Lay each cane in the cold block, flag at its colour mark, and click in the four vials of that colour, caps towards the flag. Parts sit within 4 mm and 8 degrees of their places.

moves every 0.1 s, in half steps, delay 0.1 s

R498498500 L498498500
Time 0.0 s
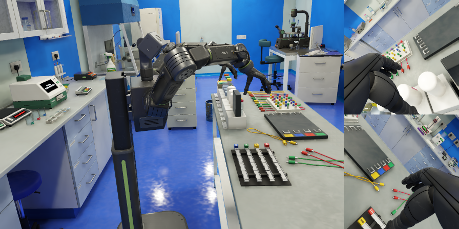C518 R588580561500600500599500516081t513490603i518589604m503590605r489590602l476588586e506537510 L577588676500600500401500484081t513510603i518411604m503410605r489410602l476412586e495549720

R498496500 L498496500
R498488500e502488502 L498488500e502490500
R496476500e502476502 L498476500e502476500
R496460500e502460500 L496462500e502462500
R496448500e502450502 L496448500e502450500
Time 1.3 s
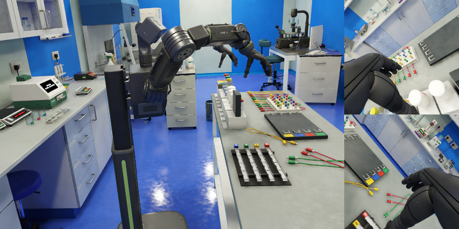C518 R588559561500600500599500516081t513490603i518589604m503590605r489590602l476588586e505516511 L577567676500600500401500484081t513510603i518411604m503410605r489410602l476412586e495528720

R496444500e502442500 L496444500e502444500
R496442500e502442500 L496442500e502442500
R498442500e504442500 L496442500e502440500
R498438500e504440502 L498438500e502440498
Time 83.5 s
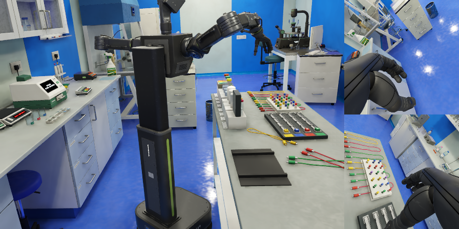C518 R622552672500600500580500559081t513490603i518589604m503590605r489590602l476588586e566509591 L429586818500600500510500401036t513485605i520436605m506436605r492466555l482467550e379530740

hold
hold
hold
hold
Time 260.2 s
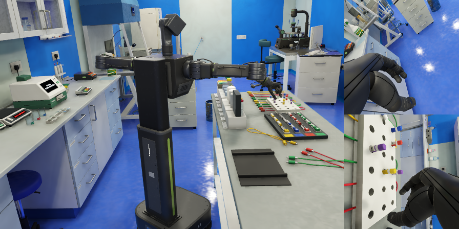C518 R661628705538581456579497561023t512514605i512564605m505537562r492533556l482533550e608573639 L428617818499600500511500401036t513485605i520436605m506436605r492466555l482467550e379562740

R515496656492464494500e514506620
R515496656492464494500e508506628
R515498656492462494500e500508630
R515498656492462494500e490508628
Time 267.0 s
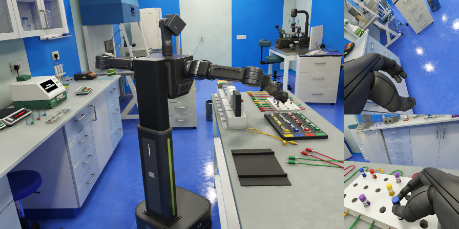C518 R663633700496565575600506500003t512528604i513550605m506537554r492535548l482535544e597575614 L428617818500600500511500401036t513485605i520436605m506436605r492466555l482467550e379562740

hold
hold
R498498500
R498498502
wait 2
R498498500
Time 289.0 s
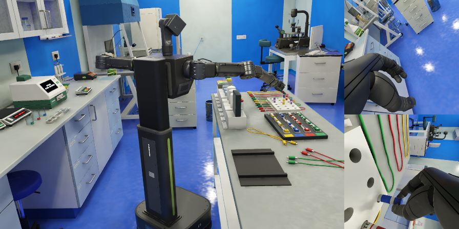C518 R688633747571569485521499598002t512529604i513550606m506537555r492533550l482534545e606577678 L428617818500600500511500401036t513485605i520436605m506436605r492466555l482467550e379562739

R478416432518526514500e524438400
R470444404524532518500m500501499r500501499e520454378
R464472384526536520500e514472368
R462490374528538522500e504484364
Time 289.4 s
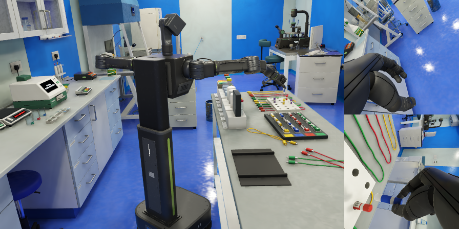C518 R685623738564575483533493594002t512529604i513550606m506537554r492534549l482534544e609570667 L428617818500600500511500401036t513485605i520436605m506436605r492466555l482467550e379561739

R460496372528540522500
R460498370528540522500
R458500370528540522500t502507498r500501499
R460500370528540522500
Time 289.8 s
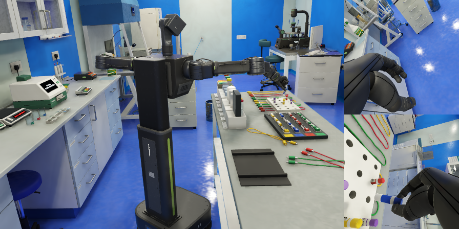C518 R678622716551585483555484582003t513529604i513550606m506538554r492534549l482534544e609568641 L428617818500600500511500401036t513485605i520436605m506436605r492466555l482467550e379562740

R460500368526540522500
R460502368526540524500
R460502368526538524500
R460502368528538524500
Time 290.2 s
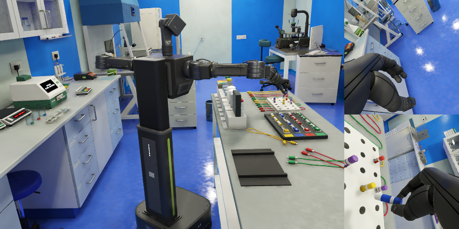C518 R672623697537592487572480566003t513529604i513550606m506538554r492535548l482534544e603570623 L428617818500600500511500401036t513485605i520436605m506436605r492466555l482467550e379562740

R460502368528538522500
R458502368526540522500
R458502368526540522500
R458502368526540522500e418518410
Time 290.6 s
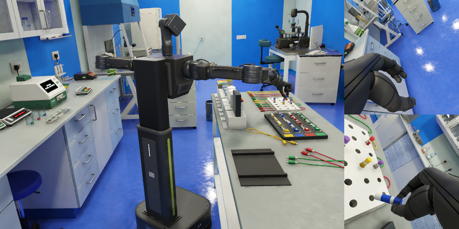C518 R666623680526596493584481550003t513529604i513550606m506538554r492535548l482534544e596571611 L428617818500600500511500401036t513485605i520436605m506436605r492466555l482467550e379562740

R460502366528540524500e416522416
R458502368528538522500
R458504370528538524500
R458504370526538522500
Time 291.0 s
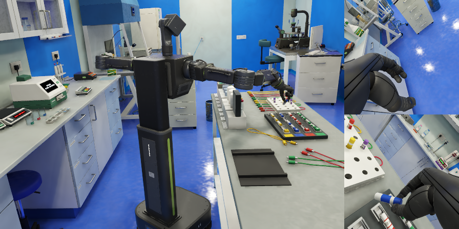C518 R660623660514599504595485529003t513529604i513550606m506538554r492535548l482534544e583574597 L428617817500600500511500401036t513485605i520436605m506436605r492466555l482467550e379562740

R458504370526538522500e408520444
R460510374526538522500
R466532392524534520500t500508498
R474556418520528516500
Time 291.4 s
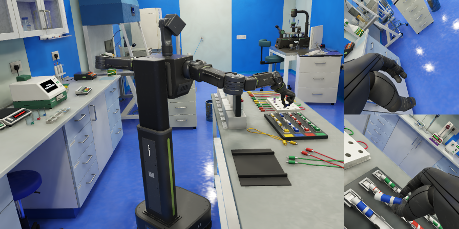C518 R653625639504598517600495506003t513529604i513550606m506538554r492535548l482534544e566577587 L428617817500600500511500401036t513485605i520436605m506436605r492466555l482467550e379562740

R484566450512518510500
R494564474506510506500
R498556492e502510502
R500548498e506510504
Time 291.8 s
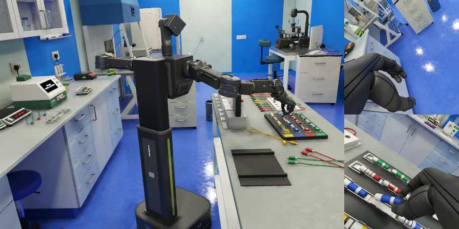C518 R651635633501597523600500498003t513529604i513550606m506538554r492535548l482534544e564578586 L428617817500600500511500401036t513485605i520436605m506436605r492466555l482467550e379562740

R500538500e506510504
R498532500
hold
hold
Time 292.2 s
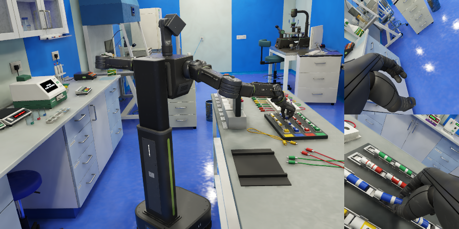C518 R651640633501597523600500497002t513529604i513550606m506538554r492535548l482534544e564580586 L428617817500600500511500401036t513485605i520436605m506436605r492466555l482467550e379562740

hold
hold
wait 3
R502500504
hold
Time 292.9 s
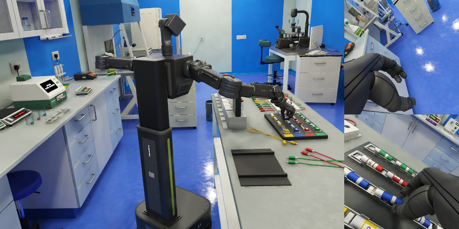C518 R651641633501597523600500497002t513529604i513550606m506538554r492535548l482534544e564580586 L428617817500600500511500401036t513485605i520436605m506436605r492466555l482467550e379562740

hold
hold
hold
R500502500t501504499i501496499
R500504500t501500500i500499500
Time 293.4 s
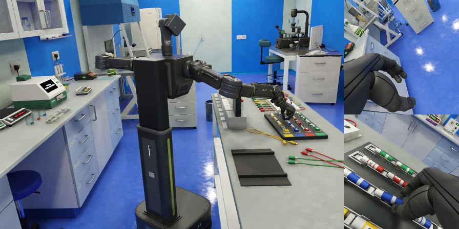C518 R651641633501597523600500497003t512529604i513550606m506538554r492535548l482534544e565580586 L428617817500600500511500401036t513485605i520436605m506436605r492466555l482467550e379562740

Rt500499500i500501500
R500500502t500498500i500502500
R500490504t500498500i500502500
R500480508t500497500i500503500
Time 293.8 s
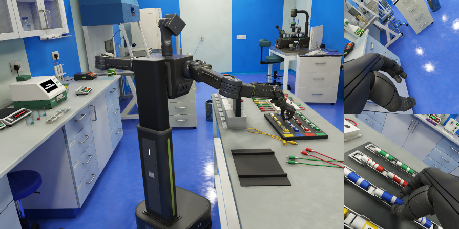C518 R651641633501597523600500497006t512527605i513553606m506538554r492535548l482534544e565580586 L428617817500600500511500401036t513485605i520436605m506436605r492466555l482467550e379562740

R500480506t500495500i499504500m500500502r500500502l500500501
Rt500497500m500498504
R500492502i500501499r500499505l500499505
Rm499500502
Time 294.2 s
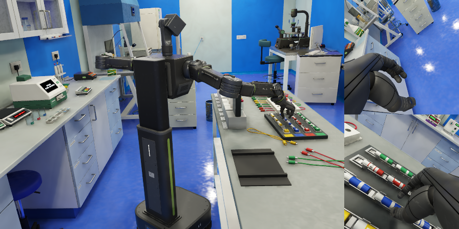C518 R651638634501597523600500497010t512523605i512556606m506537557r492535550l482534545e565579586 L428617817500600500511500401036t513485605i520436605m506436605r492466555l482467550e379562740

Rm499500502r500500503
Rr500500502
R498500502t500503500i499499500m500500504r500500502l501500501
R498500506t500505500i500497500
R498500510t500505500i500496500
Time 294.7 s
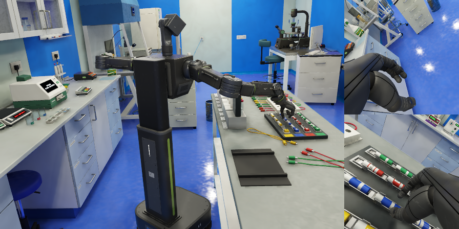C518 R651638634501597523600500497010t512523605i513556605m505536560r492534554l482533549e565579586 L428617817500600500511500401036t513485605i520436605m506436605r492466555l482467550e379562740

R500500512t500505500i500496500
R500500514t500505500i500496500m500500501
R500500514t500505500i500496500
R500502514t500505500i500496500
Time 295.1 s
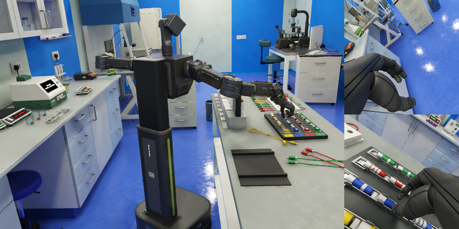C518 R651638636501597523600500497000t513530605i513551605m505536562r492534555l482533550e566579587 L428617817500600500511500401036t513485605i520436605m506436605r492466555l482467550e379562740

R500502512t500505500i500496500
R500504510t500504500i501496500
R500506506t500503500i501495500
R498510504i501495500
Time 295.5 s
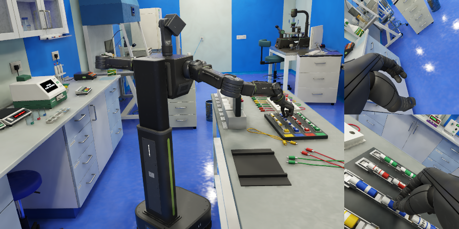C518 R651639638501597523600500497000t513535605i514546606m505536562r492534555l482533550e567579587 L428617817500600500511500401036t513485605i520436605m506436605r492466555l482467550e379562740

R498514502t500506498i500495498m500500499
R498520500t501510497i501492497m500500498r500500498l500500498
R500526500i501493497m500500497
R502532500i501493497m500500497r500500498l500500498
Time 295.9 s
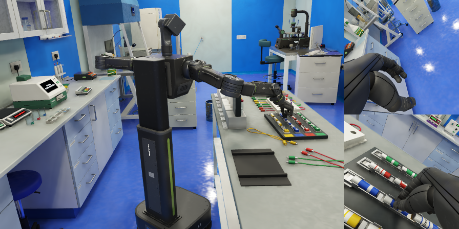C518 R651639638501597523600500498000t512535605i514543605m505536561r492534554l482533549e567579587 L427617817500600500511500401036t513485605i520436605m506436605r492466555l482467550e379562740

Rt501511496i501492497m500500497r500500498l500500498
Rt502512495i502491496m500500497r500500498
Ri502491496r500500498l500500498
Ri502491496m500500497r500500498
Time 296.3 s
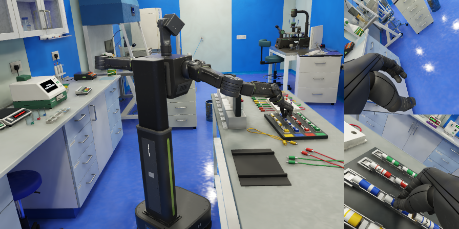C518 R651640638502597523600499498000t513535605i515543605m505536557r492534551l482533546e567579587 L427617817500600500511500401036t513485605i520436605m506436605r492466555l482467550e379562740

Ri501491496r499500498l500501498
hold
R504524500t501512496i501492496m500500498r500500498
R504490502498498502500t500505498i500499498m500500501r500500501l501499500e494506498
R506452510494494500500t500490500i498514501m500500505r500500504l500500502
R518434542486486494500t500480500i498520500m500501507r500500503l500500503
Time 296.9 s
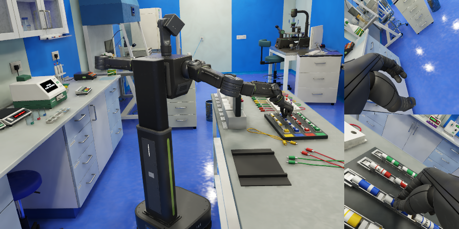C518 R651639638501597522600500498000t512535604i514545606m505536555r492534550l482534545e567580587 L427617817500600500511500401036t513485605i520436605m506436605r492466555l482467550e379562740

R530428578480474488500t500480500i499518500m500500505r500500502l500499503
R536446612474466486500r500500502l500500502
R542468630470462484500m500500502
R548486638470462484500r500500502l500500501
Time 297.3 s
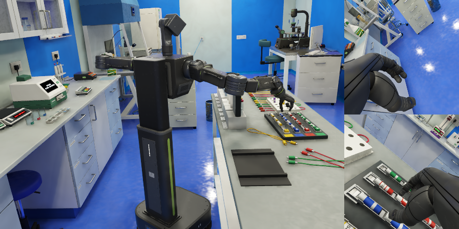C518 R655630649504599513599495511021t512516604i513563605m505536561r492534553l482533548e577576593 L428617817500600500511500401036t513485605i520436605m506436605r492466555l482467550e379561740

R550494640470460484500r500500502l500500501
R549496642470460482500
R547496642470460482500
R545496642470460482500l501499501
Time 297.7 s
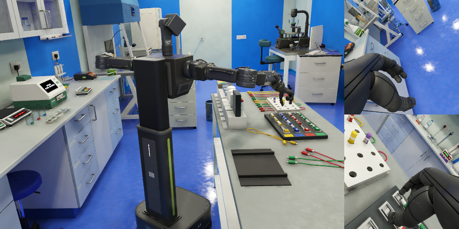C518 R663629670511599498594490532023t512515604i513564605m505537562r492534555l482533549e593572607 L428617817499600500511500401036t513485605i520436605m506436605r492466555l482467550e379561740

R545496642470460482500
R547496642470460482500e570480630 Le500502500
R547496642470460482500e562478638
R548496640470460482500
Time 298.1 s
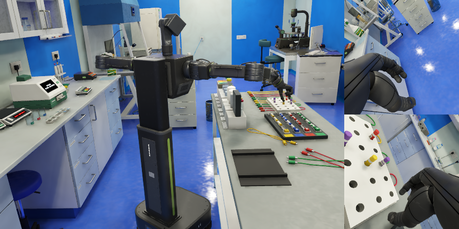C518 R671628691521597485584489553023t512515604i513564605m505537562r492534555l482532550e604569626 L428617818499600500511500401036t513485605i520436605m506436605r492466555l482467550e379562740

R548494638468460482500
R548494638470460482500
R546494638470460482500
R546498638470460482500
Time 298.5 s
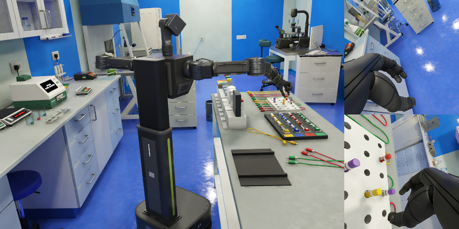C518 R679628712534591475570493571023t512515604i513564605m505537562r492534556l482532550e610568649 L428617818499600500511500401036t513485605i520436605m506436605r492466555l482467550e379562740

R546502634472462482500
R538518610478470484500
R528532582486480488500
R516532548
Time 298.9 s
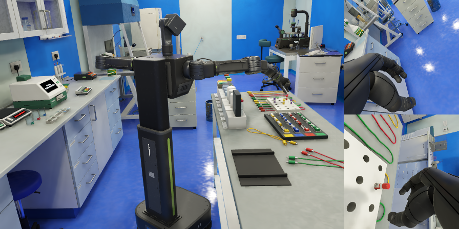C518 R686629732546584470555499583023t512515604i513564605m505537562r492534556l482532550e608572671 L428617818499600500511500401036t513485605i520436605m506436605r492466555l482467550e379562740

hold
R504508504500498498500
hold
hold
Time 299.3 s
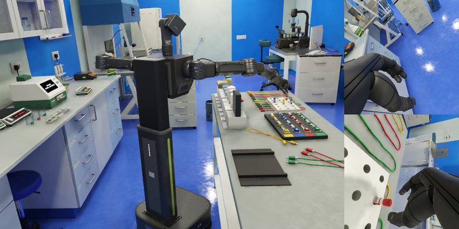C518 R688632737549582470553500585023t512515604i513564605m505537562r492534556l482532550e607574676 L428617818500600500511500401036t513485605i520436605m506436605r492466555l482467550e379562739

hold
R500514496t500503500i500497500
R500528496t500508500i500491500
R500534494t500512500i500488500
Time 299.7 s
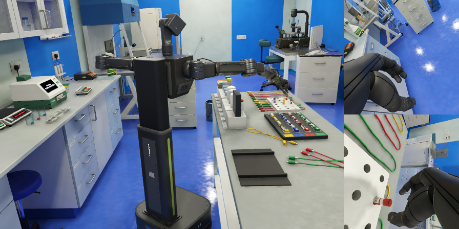C518 R688633736549582470552500585022t512515604i513564605m505537562r492534556l482532550e607575676 L428617818500600500511500401036t513485605i520436605m506436605r492466555l482467550e379562739

R500532496t500511500i500488500e494512516
Rt500509500i500494500e496508512
Rt500503500i500496500
R498504498t501500500i501496499
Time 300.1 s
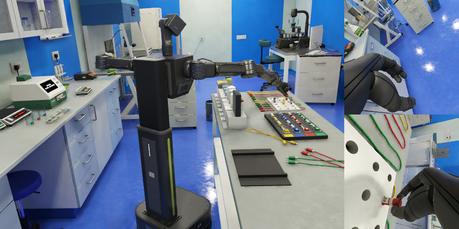C518 R688638736549582470552500585004t512527605i513551606m505537562r492534556l482532550e606577678 L428617818500600500511500401036t513485605i520436605m506436605r492466555l482467550e379562739

Rt502504498i502491497m500500499r500500499l500501499
Rt502506498m500500497r500500497l500500498
Rt502508498i501492498
Rm500500497l501500498
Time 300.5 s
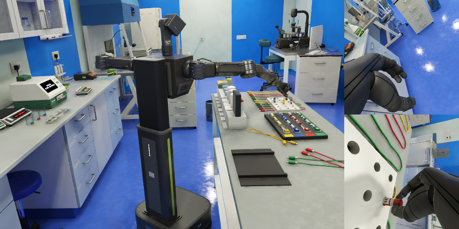C518 R688638736549582470552500585003t512527604i514549605m505537561r492534554l482533549e606577678 L428617818500600500511500401036t513485605i520436605m506436605r492466555l482467550e379562740

Rm500500497r500500498l501500498
R500496496r500500498
R500474498m500500497r500500498l500500498
R500448494
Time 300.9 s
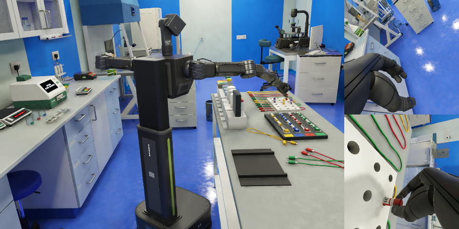C518 R688637736549582470552500585003t513527604i513549606m505537557r492534551l483533546e606577678 L428617818500600500511500401036t513485605i520436605m506436605r492466555l482467550e379562740

R496416478506506504500m500500498r500501498
R492400452514514508500
R484416414520520512500m500500498l500501499
R480446382526524514500e514456360
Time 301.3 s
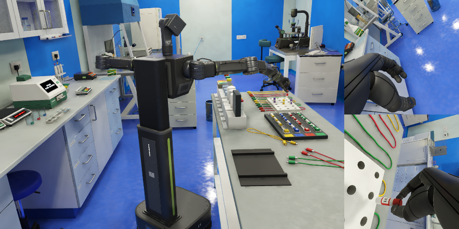C518 R687625731545585472557497582003t513527604i513549606m506537555r492534549l482533545e609569668 L428617818500600500511500401036t513485605i520436605m506436605r492466555l482467550e379562739

R476476360528528516500r499501499
R475492350530530516500
R473500346530530516500
R473500346530530516500
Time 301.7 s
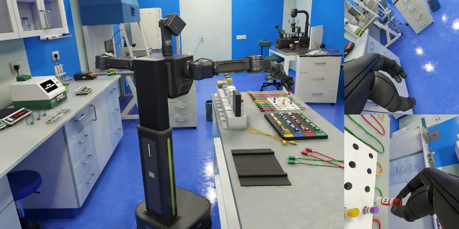C518 R684622710535591479569490572003t513527604i513549606m506537554r491535549l482534544e609566644 L428617818500600500511500401036t513485605i520436605m506436605r492466555l482467550e379562740

R471500346530530518500
R471500344530530518500
R473500344530530518500
R473502344530528516500
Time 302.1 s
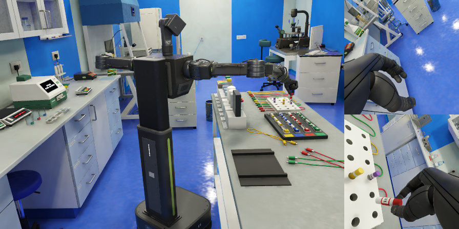C518 R679622687524596490580486559003t513527604i513549606m506537554r491535549l482534544e602569622 L428617818500600500511500401036t513485605i520436605m506436605r492466555l482467550e379562740

R473502344530528516500
R473502346530528516500
R471500344528530516500e418530406
R471500346528530516500e420530416
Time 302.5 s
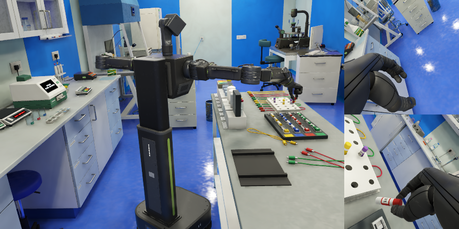C518 R675623664515599502589485544003t513527604i513549606m506537554r491535549l482534544e591572605 L428617818500600500511500401036t513485605i520436605m506436605r492466555l482467550e379562740

R471502346528530516500e420534426
R471504346530528518500e422532436
R473504346530528518500e420534444
R473504348530528516500
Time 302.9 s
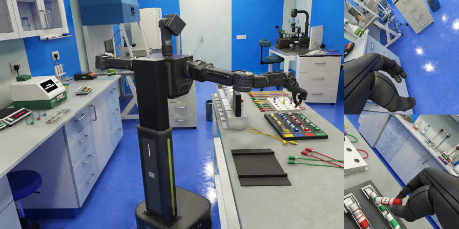C518 R670623641508598516595488528003t513527604i513549606m506537554r491535549l482534544e578577594 L428617817500600500511500401036t513485605i520436605m506436605r492466555l482467550e379562740

R473502348530530516500
R471502348528530516500
R471504348528530516500
R473510352528528516500
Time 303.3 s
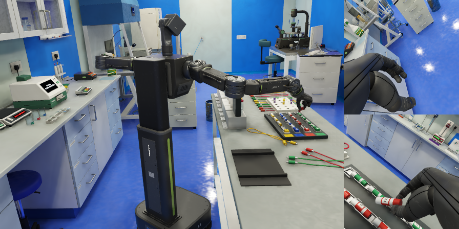C518 R666624618503595530599493511003t513527604i513549606m506537554r491535549l482534544e569581589 L428617817500600500511500401036t513485605i520436605m506436605r492466555l482467550e379562740

R476532376526526514500
R482556406522520510500e486534500
R488568442514514506500e494534504
R494566470506508504500e500532508
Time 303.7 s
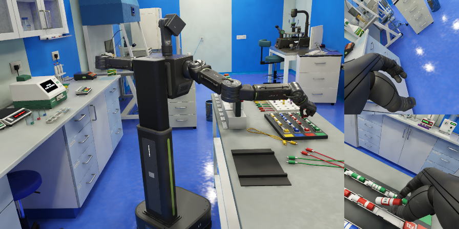C518 R663629603501591541600499499003t513527604i513549606m506537554r491535549l482534544e566584588 L428617817500600500511500401036t513485605i520436605m506436605r492466555l482467550e379562740

R498556490
R498548498
R498540500
R498530500
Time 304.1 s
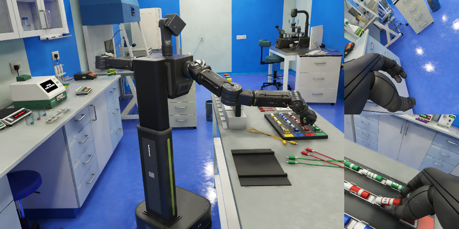C518 R663638600501591542600500497003t513527604i513549606m506537554r491535549l482534544e566589589 L428617817500600500511500401036t513485605i520436605m506436605r492466555l482467550e379562740

R500520500
hold
hold
hold
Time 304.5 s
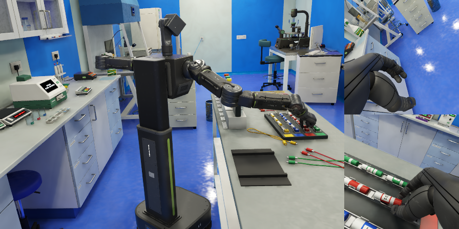C518 R663641600501591542600500497003t513527604i513549606m506537554r491535549l482534544e566590589 L428617817500600500511500401036t513485605i520436605m506436605r492466555l482467550e379562740

hold
R500502502t500504499i500496499
Rt501500500i500499500
Rt500499500i500501500
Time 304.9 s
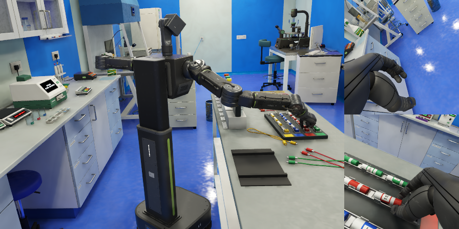C518 R663641600501591542600500497004t513526604i513549606m506537554r491535549l482534544e567590590 L428617817500600500511500401036t513485605i520436605m506436605r492466555l482467550e379562740

Rt500498500i500502500
R498490504t500498500i500502500
R498480506t500497500i500503500
R498478506t500496500i499506499m500499502r500500502l500500501
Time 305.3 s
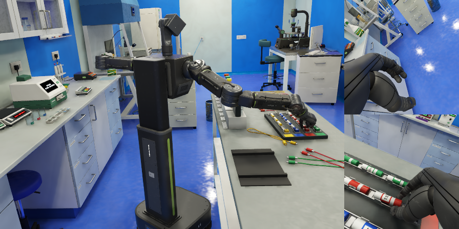C518 R663640601501591542600500497008t513524605i513551606m506537554r491535549l482534544e566590589 L428617817500600500511500401036t513485605i520436605m506436605r492466555l482467550e379562740

Rt500498500i499505499m500499504r500500503l500499503
R500492504t500501500i500503500r500500503
Rt500501500r500500503l500500503
Rm500500502
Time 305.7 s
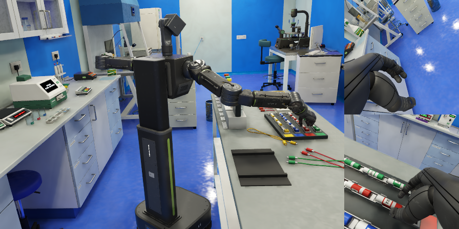C518 R663638601501591542600500497011t513523605i513556606m506536557r491535552l482533548e566589589 L428617817500600500511500401036t513485605i520436605m506436605r492466555l482467550e379562740

Ri500499500r500500502
Rt500503500i500496500m500501505r500499503l501499502
R500498504t500505500i500494500
R500498510t500505500i500494500
R500498514t500505500i501493500
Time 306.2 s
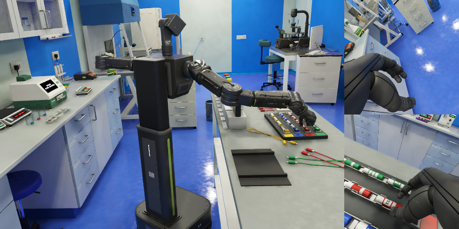C518 R663638601501591542600500497006t513526605i513552606m506537562r491534556l482532550e566589589 L428617817500600500511500401036t513485605i520436605m506436605r492466555l482467550e379562740

R498500514t500504500i501493500
R498500514t500505500i501493499
R498502514t500505500
R500502512t499505500i500497499
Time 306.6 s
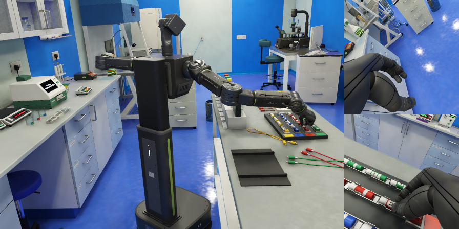C518 R663638604501591542600500497000t513531605i514544606m506537563r491534556l482532550e566589589 L428617817500600500511500401036t513485605i520436605m506436605r492466555l482467550e379562740

R500504510t500505500
R500506506t500505498i500495499m500500499r500500499
R500510504t501509496i502489496m500500497r500500497l500500498
R500514502t500505498i501493498l501500498
